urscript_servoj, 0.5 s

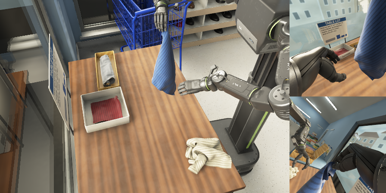R joints 54 58 -48 106 134 -44 -52, 497 -114 1271, 10 67 -73, 25 70 67, 0, tips 12 30 106, 16 42 105, 2 40 106, -11 39 102, -23 40 91. L joints 77 61 -114 130 1 -39 118, 439 104 1065, 11 -51 -85, -98 8 -17, 42, tips 13 -12 104, 18 -67 105, 3 -67 105, -11 -67 102, -24 -68 92. Torso joints 903. Base. Camera 770 876 1906, -11 -67 -74, -98 19 -3
servoj([0.9378, 1.0188, -0.8398, 1.8529, 2.3313, -0.7742, -0.9037]) # right
rq_move(255) # right
set_thumb([0.012, 0.030, 0.106]) # right
set_index([0.016, 0.042, 0.105]) # right
set_middle([0.002, 0.040, 0.106]) # right
set_ring([-0.011, 0.039, 0.102]) # right
set_little([-0.023, 0.040, 0.091]) # right
servoj([1.3496, 1.0614, -1.9843, 2.2689, 0.0224, -0.6823, 2.0589]) # left
rq_move(121) # left
set_thumb([0.013, -0.012, 0.104]) # left
set_index([0.018, -0.067, 0.105]) # left
set_middle([0.003, -0.067, 0.105]) # left
set_ring([-0.011, -0.067, 0.102]) # left
set_little([-0.024, -0.068, 0.092]) # left
set_torso([0.903])
set_base([0.000, 0.000, 0.0000])

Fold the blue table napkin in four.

servoj([1.0044, 0.8217, -0.8044, 1.5467, 2.4701, -1.2518, -1.1133]) # right
set_thumb([0.016, 0.056, 0.095]) # right
set_index([0.016, 0.028, 0.099]) # right
set_middle([0.004, 0.032, 0.102]) # right
set_little([-0.023, 0.039, 0.091]) # right
rq_move(119) # left
set_ring([-0.010, -0.067, 0.102]) # left
set_little([-0.023, -0.069, 0.092]) # left
set_base([0.000, 0.000, 0.0002])
